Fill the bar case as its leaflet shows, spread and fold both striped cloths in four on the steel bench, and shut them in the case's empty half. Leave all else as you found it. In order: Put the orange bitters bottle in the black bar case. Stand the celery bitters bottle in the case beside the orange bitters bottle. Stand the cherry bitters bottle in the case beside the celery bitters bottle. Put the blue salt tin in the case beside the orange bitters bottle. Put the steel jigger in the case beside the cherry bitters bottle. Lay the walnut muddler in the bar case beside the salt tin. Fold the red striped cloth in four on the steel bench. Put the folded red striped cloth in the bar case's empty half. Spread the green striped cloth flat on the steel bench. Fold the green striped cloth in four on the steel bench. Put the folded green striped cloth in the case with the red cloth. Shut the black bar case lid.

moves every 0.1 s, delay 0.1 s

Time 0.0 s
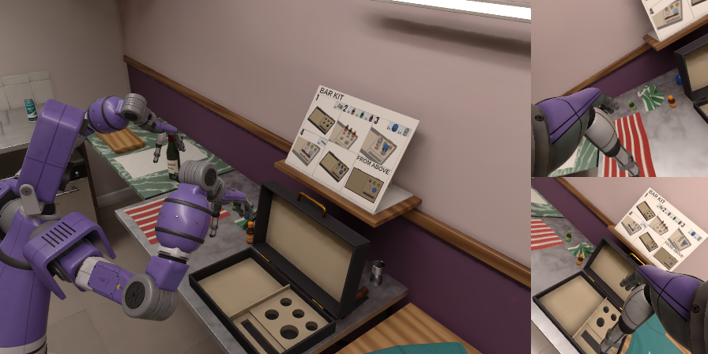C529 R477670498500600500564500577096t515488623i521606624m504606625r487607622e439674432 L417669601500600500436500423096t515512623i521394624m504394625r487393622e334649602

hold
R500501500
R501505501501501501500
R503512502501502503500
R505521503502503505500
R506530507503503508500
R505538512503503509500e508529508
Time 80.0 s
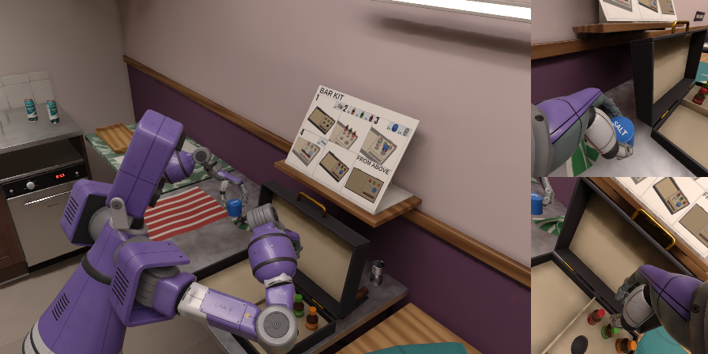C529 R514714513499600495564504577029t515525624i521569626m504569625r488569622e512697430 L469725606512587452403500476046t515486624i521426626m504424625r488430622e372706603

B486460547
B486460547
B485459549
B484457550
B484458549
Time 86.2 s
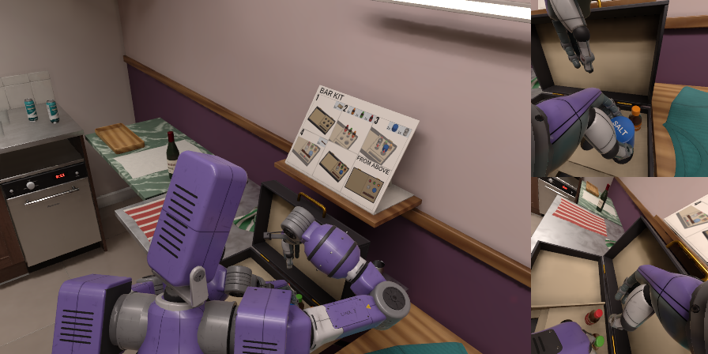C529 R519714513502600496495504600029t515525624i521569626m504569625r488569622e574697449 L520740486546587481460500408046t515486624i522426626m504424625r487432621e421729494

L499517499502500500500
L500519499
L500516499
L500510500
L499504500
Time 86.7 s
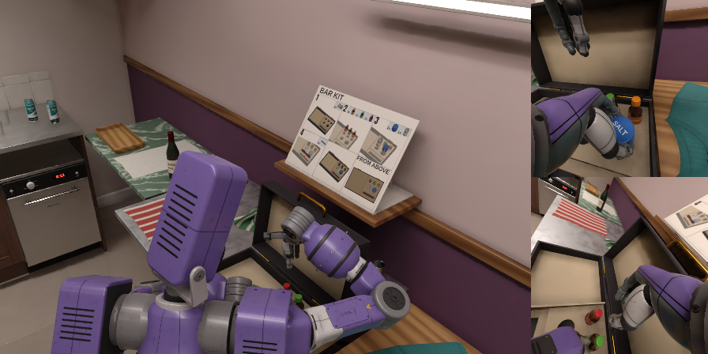C529 R519714513502600496495504600029t515525624i521569626m504569625r488569622e574697449 L520748486546587482460502408046t515486624i522426626m504424625r487432621e419733491

hold
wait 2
L500501500
L500503500
L500505500
L500506500
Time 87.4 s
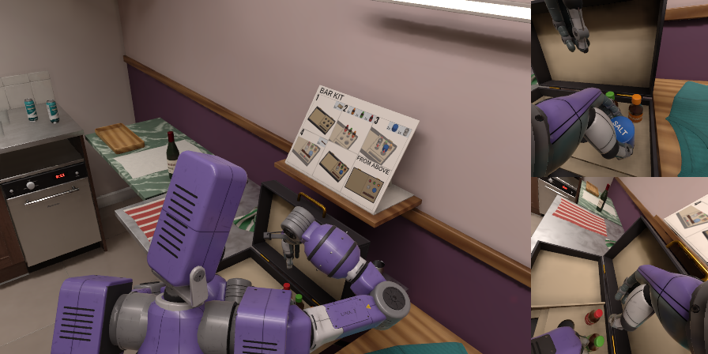C529 R519714513502600496495504600029t515525624i521569626m504569625r488569622e574697449 L520750486546587482461502408046t515486624i522426626m504424625r487432621e418733491

L500506499
L500505499e500499501
L500505500
L500506500
L500506500
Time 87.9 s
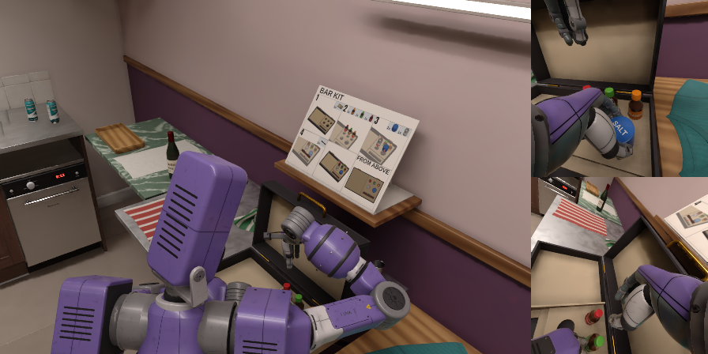C529 R519714513502600496495504600029t515525624i521569626m504569625r488569622e574697449 L520753486546587482460502408046t515486624i522426626m504424625r487432621e417734491

L500506500
L500505500t502477496i499515497m500509497
L500506500500500501500r501500501
L500499500
Lr500498502
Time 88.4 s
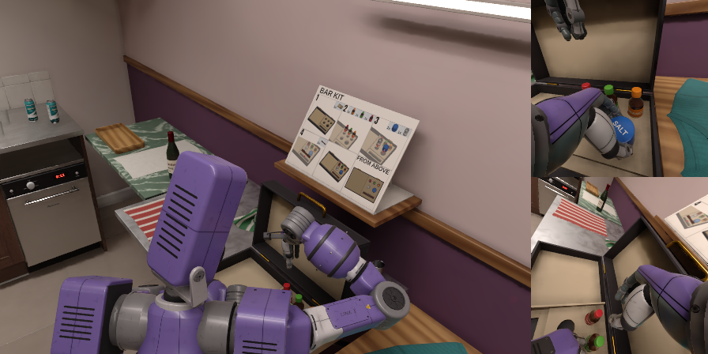C529 R519714513503600496495504600029t515525624i521569626m504569625r488569622e574697449 L520754486546587483460503408046t516487624i522426626m504425625r488432621e417734490

Lr500500501
L500500500500500499500
hold
Li499514497m500508498r500499500
Rt500495500i500504500m500505501r500505500 Lt500487499i499508499m500504499
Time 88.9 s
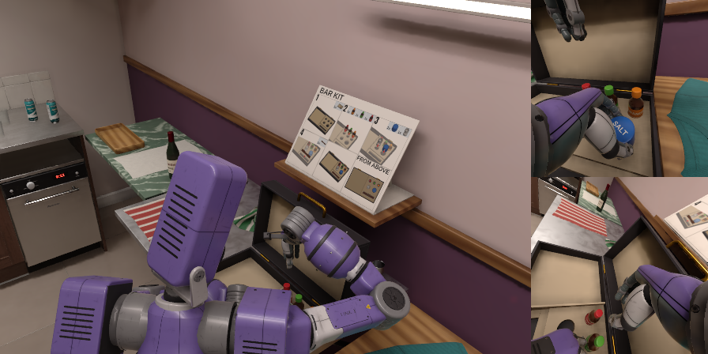C529 R519714513502600496495504600029t515525624i521569626m504569625r488569622e574697449 L520754486546587483460503408046t516487624i522426626m504425625r488431622e417735490

Rt500490500i500510500m500510501r500511500 Lt500499500i500501500m500501500r500500501
Rt500485500i500515500m500515500r500512500 Lt500501500i500499500m500499500r500499500
Rr500511500 Lt500501500i500499500m500498500r500498500
Lt500501500i500498500m500498500r500497500
Lt500502500i500498500m500497500r500496500
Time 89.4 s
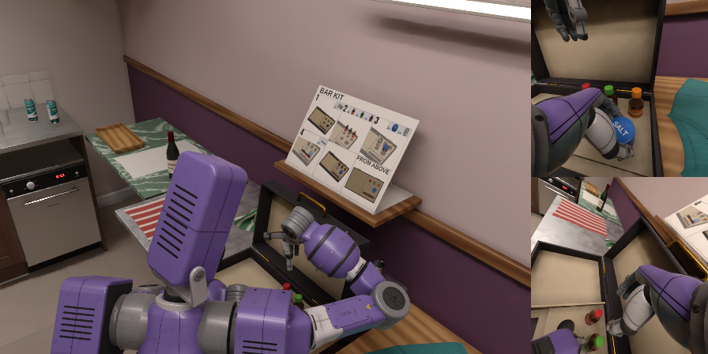C529 R519714513502600496495504600058t515511625i521584626m504584625r487583622e574697449 L520754486546587483460503408051t516489625i521424626m503423625r488430622e417735490

Lt500505500i500491500m500494500r500489500
Lt499503500i500492500r500487500
Lt499500500i500495500r500487499
Lr499494500
R503496497 L499498500r499499500
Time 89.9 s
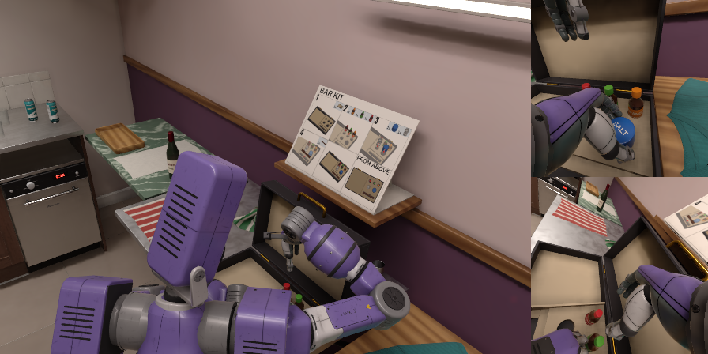C529 R519714513502600496495504600060t515510624i521584626m504585625r487584622e574697449 L520754486546587483460503408061t515492625i522416626m503417625r488415622e417735490

R509489492499500501500 L499492500
R518479485499500502500 L498483501r500501500
R527469477498501503500 L496476502
R531464472497501503500 L487473505500501501500
R532462471497501504500 L474475512500503503500e480483514
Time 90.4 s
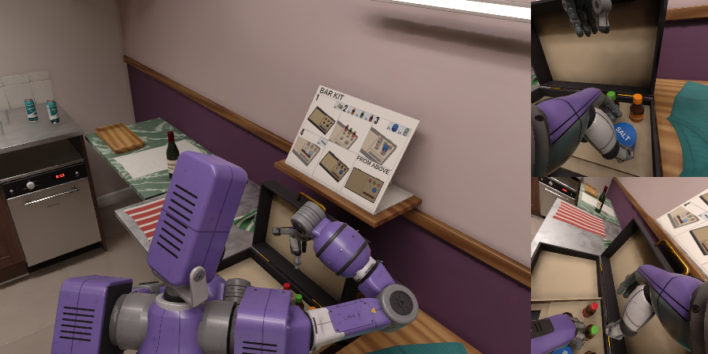C529 R528704505499600494496506600060t515510624i521584626m504585625r487584622e579691439 L518746487546587483460503408060t515491625i522416626m503417625r487415622e417731493

R533461471497501504500 L463477519501504503500e466480515
R534461471497500504500 L458480521501505503500e458481512
R537464474497500503500 L458482520501505503500e457483508
R542468477496501503500 L458483520501505504500
R548475483496503504500 L461484519501505503500
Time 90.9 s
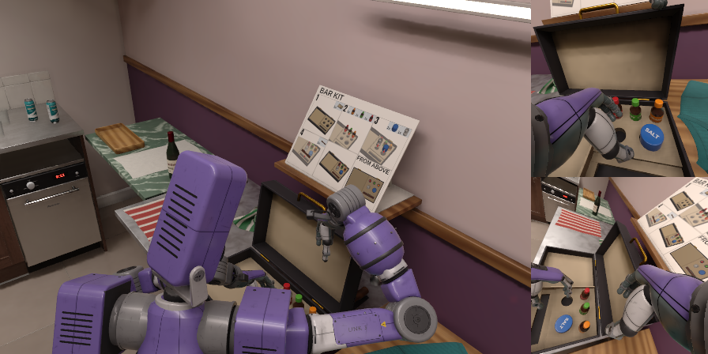C529 R546685491493599490496510599060t515510624i521584626m504585625r487584622e582684425 L498735496540590481453502412060t515491625i522416626m503416625r487415622e397722498

R554486492496506504500 L469487515500504502500
R557498502495510503500 L480492510500502502500
R556510511495512501500 L491497505
R554519518496512501500
R550524521496512500500
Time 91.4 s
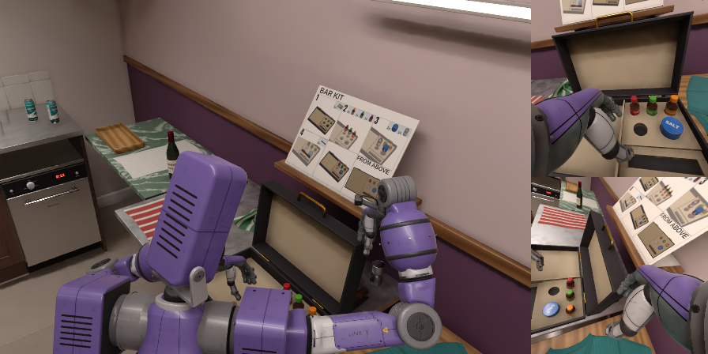C529 R573682490484598484510517598060t515510624i521584626m504585625r487584622e582684423 L486731501536591480450501414060t515491625i522416626m503416625r487415622e387718498

R547528523496511500500
R544533525497511500500
R539538525499512501500
R535543525503512504500
R530547524507511506500e501507493
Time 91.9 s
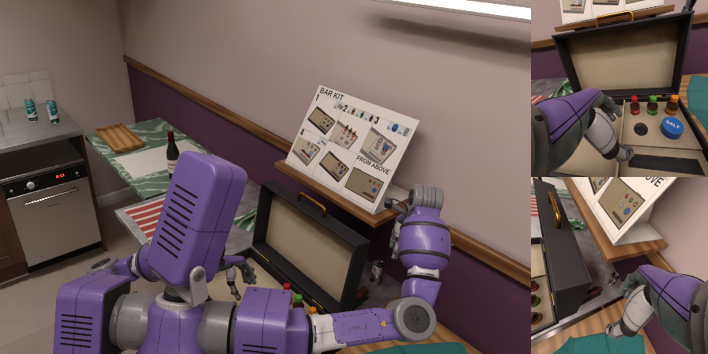C529 R596698502477596484528522593060t515510624i521584626m504585625r487584622e581688429 L486731501536591480450501414060t515491625i522416626m503416625r487415622e387718498

R524550522510511507500
R520553522511512507500
R516553522511511507500
R513552526511511507500
R510548533510513506500
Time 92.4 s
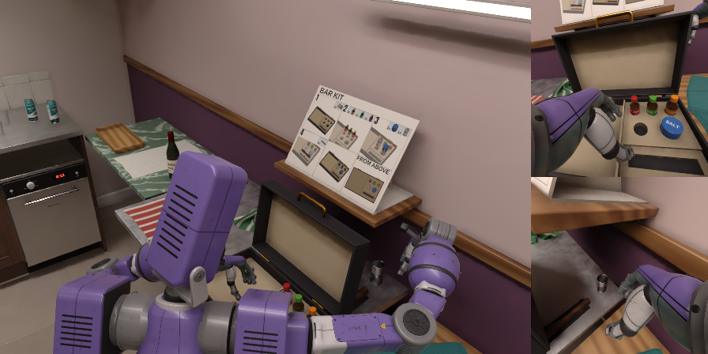C529 R606723514463593506543512589060t515510624i521584626m504585625r487584622e581692425 L486731501536591480450501414060t515491625i522416626m503416625r487415622e387718498

R505539542509514503500
R499529550507516499500
R495518549505515497500
R494512543504512497500
R496508528502507498500
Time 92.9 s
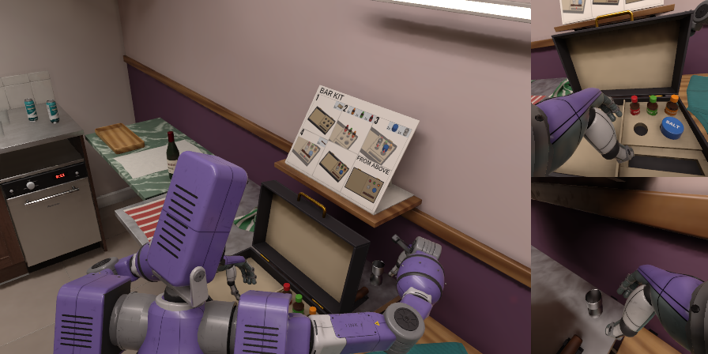C529 R607738537465590527564502577060t515510624i521584626m504585625r487584622e577702439 L486731501536591480450501414060t515491625i522416626m503416625r487415622e387718498

R497504514501503498500
hold
hold
hold
hold
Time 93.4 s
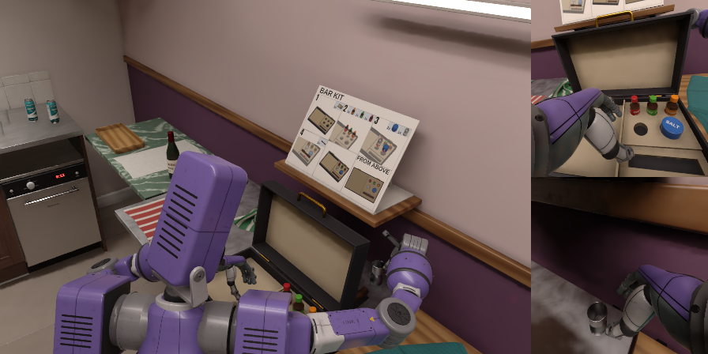C529 R607739542468590529567500574060t515510624i521584626m504585625r487584622e577703441 L486731501536591480450501414060t515491625i522416626m503416625r487415622e387718498

hold
R498503502e500498500
R495507505
R491511508500501501500
R488515510
R487516511
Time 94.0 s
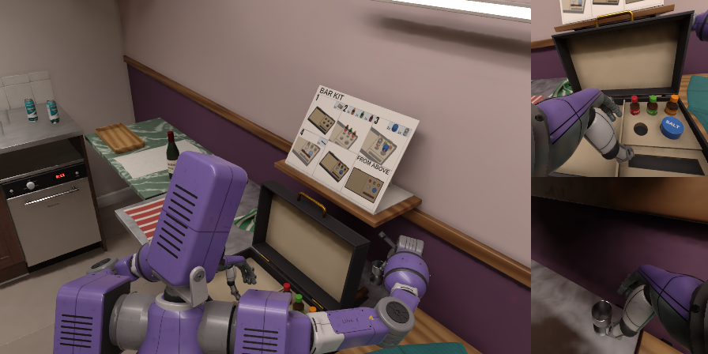C529 R603743545467590530568500574060t515510624i521584626m504585625r487584622e576704443 L486731501536591480450501414060t515491625i522416626m503416625r487415622e387718498

R488515510
R490512508
R492509507
R496505504
R499502501
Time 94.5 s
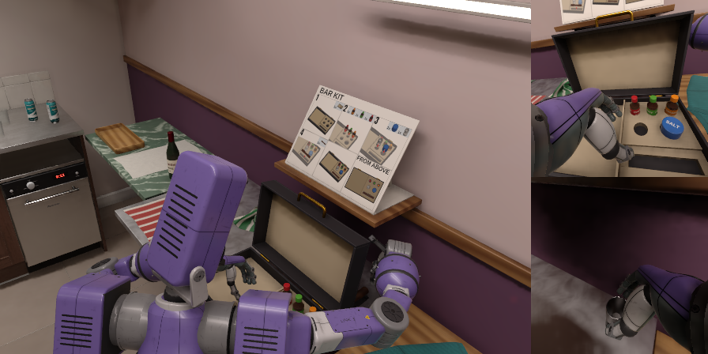C529 R599749549467590530568500574060t515510624i521584626m504585625r487584622e574707445 L486731501536591480450501414060t515491625i522416626m503416625r487415622e387718498

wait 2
Rt500504500i500498500m500497500r500497500
Rt500506500i500496500m500495500r500495500
Rt500506500m500495500
Rt500505500i500496500m500495500r500495500
Rt500504500i500495500m500495500r500495500
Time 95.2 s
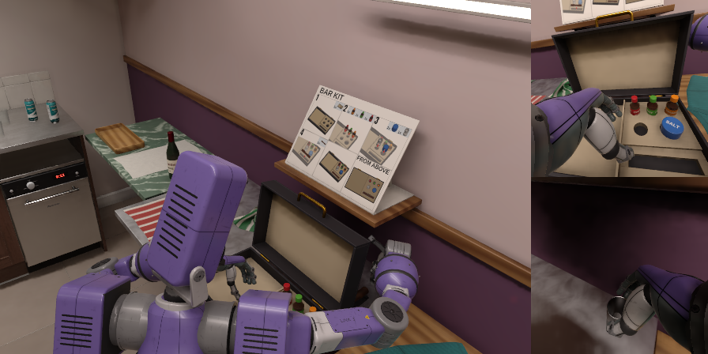C529 R599749549467590530568500574050t515515624i521581626m504580625r488580622e574707445 L486731501536591480450501414060t515491625i522416626m503416625r487415622e387718498

Rt500504500i500495500m500495500r500494500
Rt500504500i500494500m500495500r500494500
Rt500504500i500494500m500495500r500494499
Rt500504500i500493500m500495500r500494500
Rt500499500i500493500m500499500r500494500
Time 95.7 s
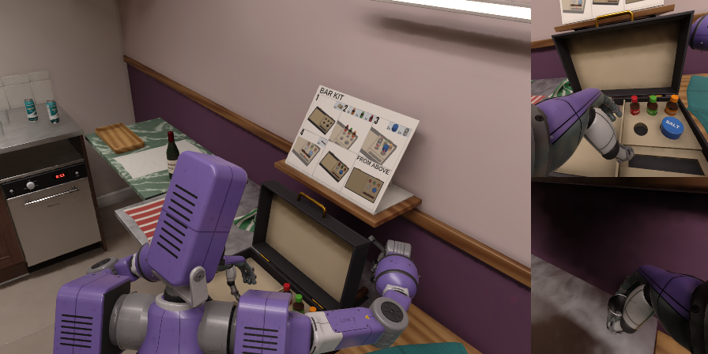C529 R599749549467590530568500574038t515519625i521573626m504573625r488571622e574707445 L486731501536591480450501414060t515491625i522416626m503416625r487415622e387718498

Rt500504499i500497499
Rt501514497i500494498m500497499
Rt502523495i500491497m500495498
Rt502517497i500492498m500496499
R500499500i500490498m500495499
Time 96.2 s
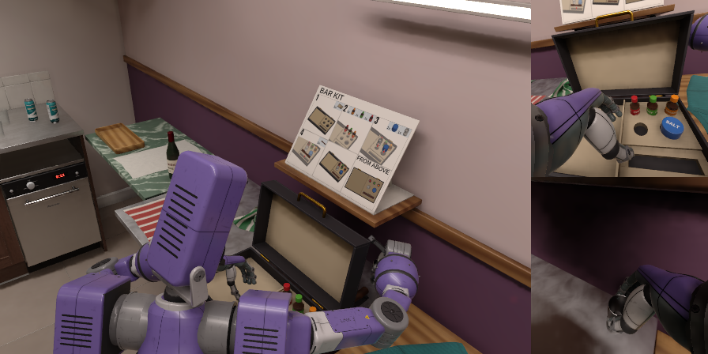C529 R599749549467590530568500574035t515521624i521571625m504572625r488566622e574707445 L486731501536591480450501414060t515491625i522416626m503416625r487415622e387718498

R500493500m500494499
R501485497500499500500
R506481485498494501500
R511480470496489501500t501517496i499489497
R515481459494485502500t501518496i499488497m501494498
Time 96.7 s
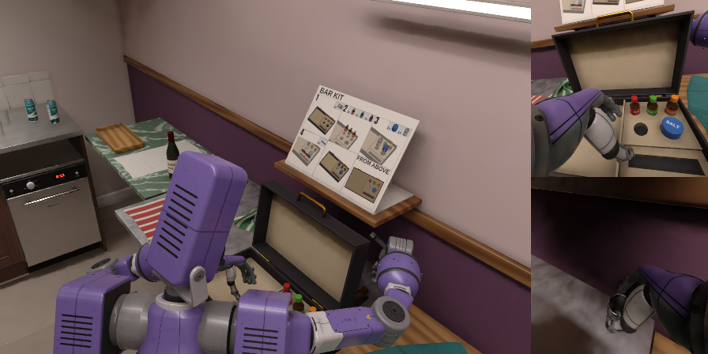C529 R600743545465590526564502577035t515521624i521571626m504572626r488566622e576703442 L486731501536591480450501414060t515491625i522416626m503416625r487415622e387718498

R515484455493482503500t501520495i499487497m501493498
R515485455493481503500t502521495
R516485454493481503500
R514485453493481503500
R510485456493481503500
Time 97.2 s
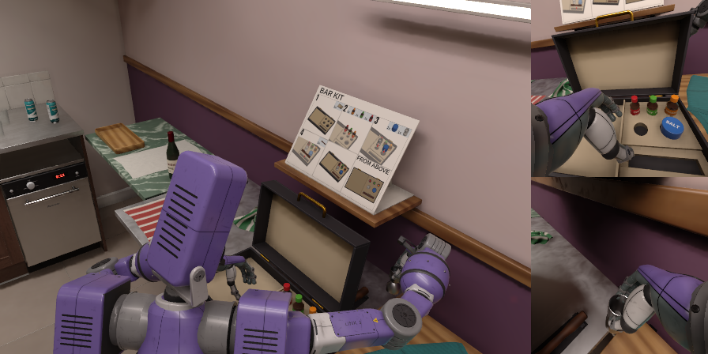C529 R608735521457590503537514592035t515521624i521571625m504572625r488566622e579698437 L486731501536591480450501414060t515491625i522416626m503416625r487415622e387718498

R505484458492481503500
R499483460492481503500
R492482462493481503500
R486480462494481503500
R477476462495482502500
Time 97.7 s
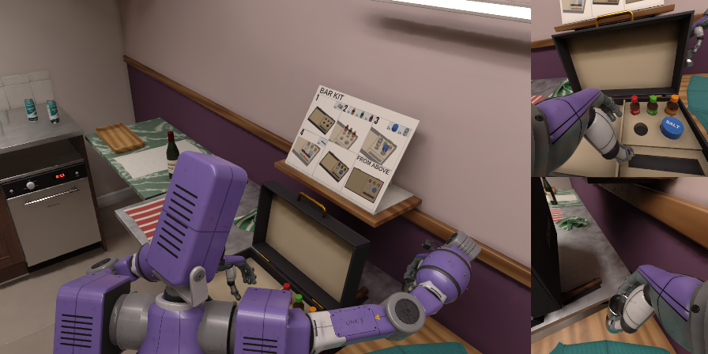C529 R608726499456587478504526596035t515521624i521571625m504572625r488566622e580693435 L486731501536591480450501414060t515491625i522416626m503416625r487415622e387718498

R469474463496483502500e508488464
R461474468496483503500e505485464
R455473472497484503500
R453474476497485503500
R452475478497485503500
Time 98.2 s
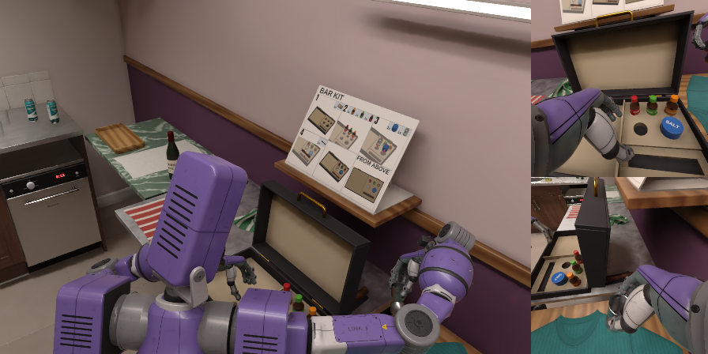C529 R590713482463584461475532591035t515521624i521571625m504572625r488566622e582685417 L486731501536591480450501414060t515491625i522416626m503416625r487415622e387718498

R451474479497485503500
R452475480497486503500
R449477481497485503500
R446481485497483503500
R445487491497482503500
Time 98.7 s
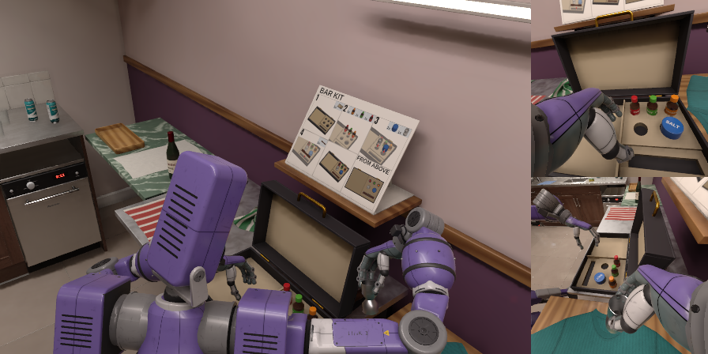C529 R565700471473581448450535579035t515521624i521571625m504572625r488566622e582682411 L487731501536591480450501414060t515491625i522416626m503416625r487415622e387718498

R446494499497484503500
R446503506502493503500
R449511513507505503500
R454519518510511503500
R459525525511513503500
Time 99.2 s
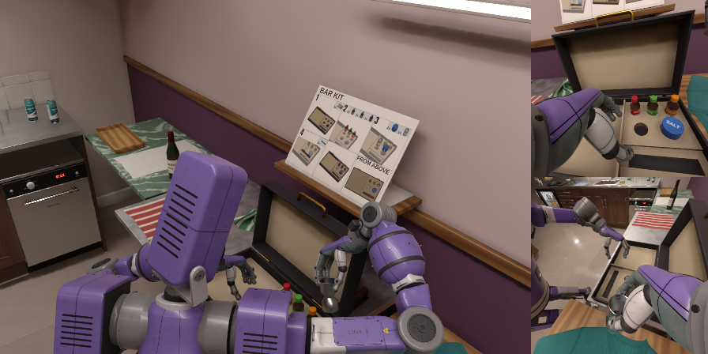C529 R538701473477582448440530574035t515521624i521571625m504572625r488566622e582684415 L486731501536591480450501414060t515491625i522416626m503416625r487415622e387718498

R464531531511513503500
R468533532510512503500
R469535533510511503500
R470534533510511503500
R470535534510511503500t503521495m500492497
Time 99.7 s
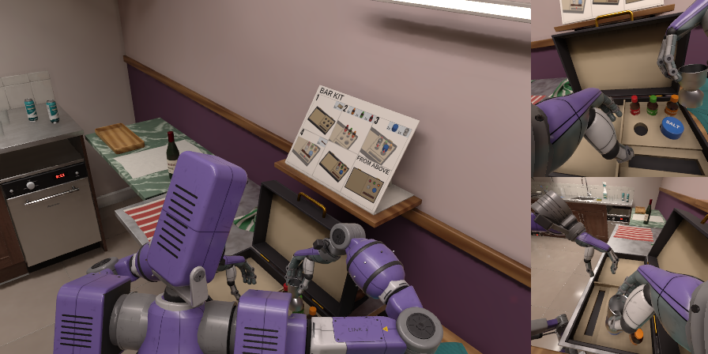C529 R520718489465588469455513588035t515521624i521571625m504572625r488566622e582689419 L486731501536591480450501414060t515491625i522416626m503416625r487415622e387718498

R471534533509511502500
R476529527508509501500e496518520
R482521520506507501500e497513514
R490510511
R496504504
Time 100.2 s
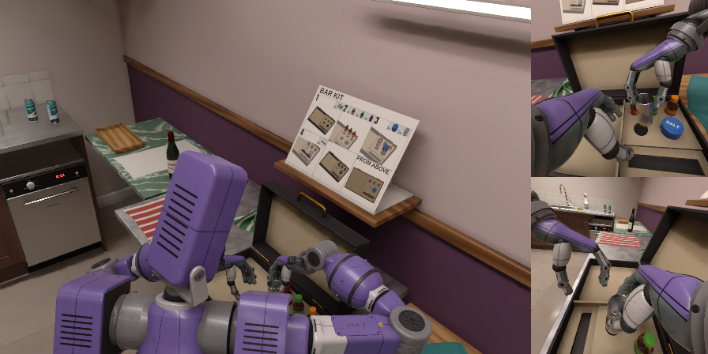C529 R507732503459590486469501595035t516521624i521571625m504571625r488566622e581697428 L486731501536591480450501414060t515491625i522416626m503416625r487415622e387718498

hold
hold
hold
R500506500502500500500t501521495
R500512499503500499500
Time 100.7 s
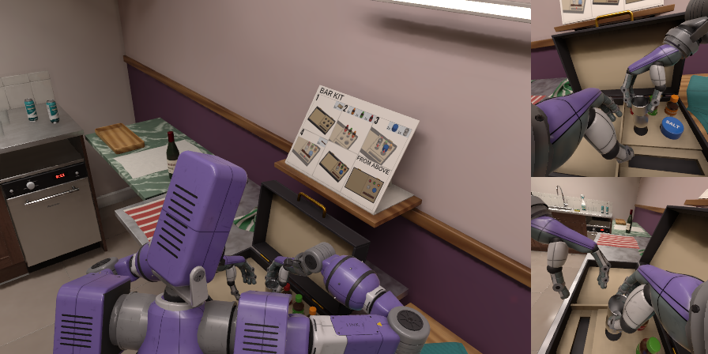C529 R507733504459590487470499595035t516521624i521571625m504571625r488566622e581697428 L486731501536591480450501414060t515491625i522416626m503416625r487415622e387718498

R499516499
R499518499502500498500
R499515500
R500511499
hold
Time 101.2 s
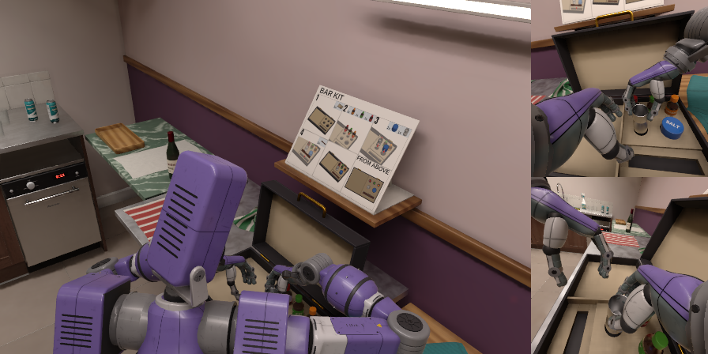C529 R507741503461591490469497595035t516521624i521571625m504571625r488566622e580699427 L486731501536591480450501414060t515491625i522416626m503416625r487415622e387718498

hold
hold
R500501500t500521495
R500504500
R500506500
R500506500
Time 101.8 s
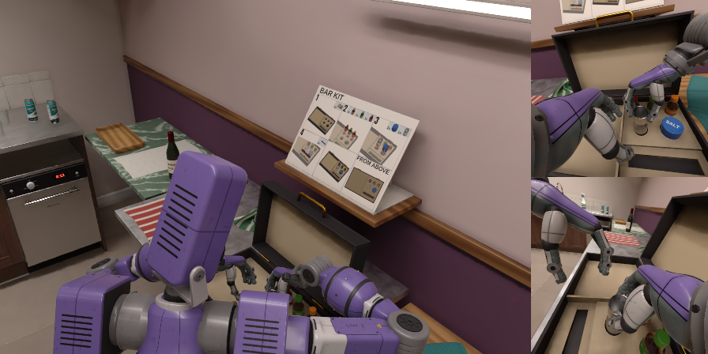C529 R507743503461591490469497595035t515521624i521571625m504572625r488566622e580699427 L486731501536591480450501414060t515491625i522416626m503416625r487415622e387718498

R500506500
R500505500
R500506500
R500506500
R500506500
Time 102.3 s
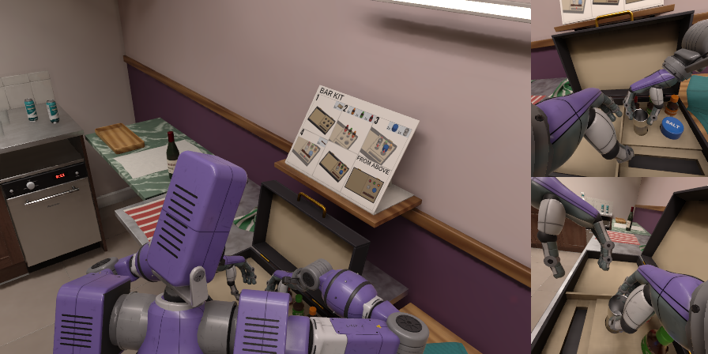C529 R507746503461591490469497595035t515521624i521571625m504572625r488566622e580700427 L486731501536591480450501414060t515491625i522416626m503416625r487415622e387718498

R500506500
R500506500
R500504500
R500500500
hold
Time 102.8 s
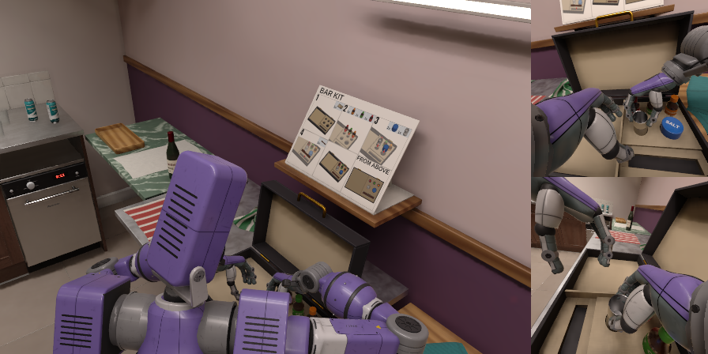C529 R507747503461591490469497595035t515521624i521571625m504572625r488566622e580701427 L486731501536591480450501414060t515491625i522416626m503416625r487415622e387718498

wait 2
R500500500
hold
Rt501517496i499490497m501494498
Rt500507499i500496499m500498499
Rt500499500i500501500m500501500
Rt500499500i500501500m500501500r500502500
Rt500498500i500502500m500502500r500503500
Rt500498500i500502500m500502500r500503500
Rt500495500i500505500m500505500r500506500
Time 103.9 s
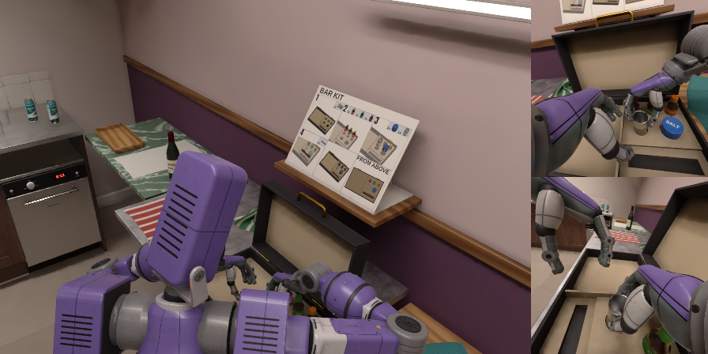C529 R507747503461591490469497595040t515518624i521573625m504574625r488568622e580701427 L486731501536591480450501414060t515491625i522416626m503416625r487415622e387718498

Rt500495500i500506500m500505500r500512500
hold
Rt500499500
Rr500502500
R500494500
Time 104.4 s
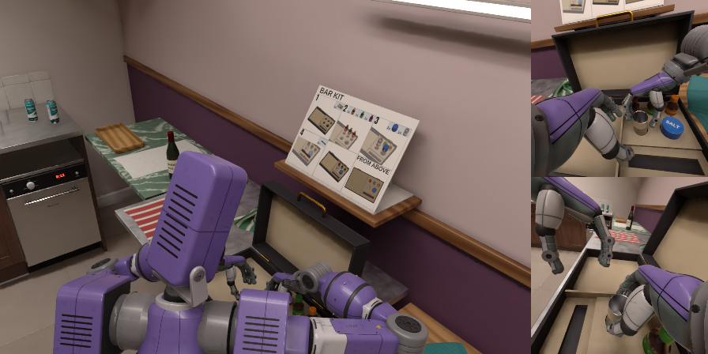C529 R507747503461591490469497595050t514514624i521579625m504579625r487580622e580701427 L486731501536591480450501414060t515491625i522416626m503416625r487415622e387718498

R501486500
R504475500500499500500
R508467499500497499500
R517460496500492497500
R526455492500486496500
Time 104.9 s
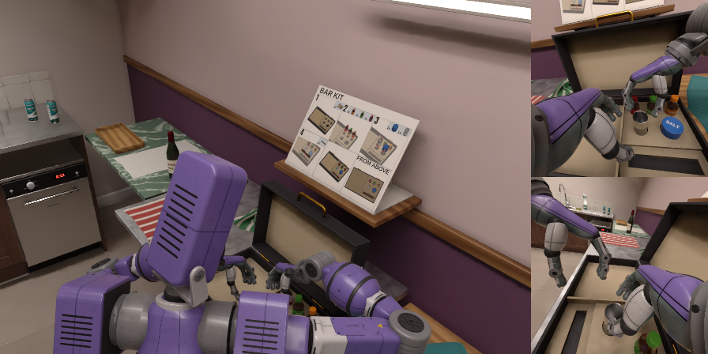C529 R511734503463592488465498593050t515514624i521579625m504579625r487580622e581696425 L486731501536591480450501414060t515491625i522416626m503416625r487415622e387718498

R530453489500483495500
R532452487500481495500
R532455484500482497500
R533456481499483499500
R534458477498485502500
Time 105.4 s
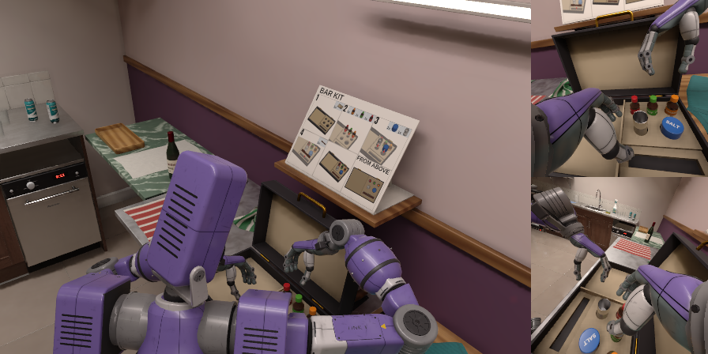C529 R527710495474594479438500578050t515514624i521579625m504579625r487580622e582689422 L486731501536591480450501414060t515491625i522416626m503416625r487415622e387718498

R533460474498487506500
R534463472498488507500
R536464471498487508500
R541469475497487508500
R547476481497488508500
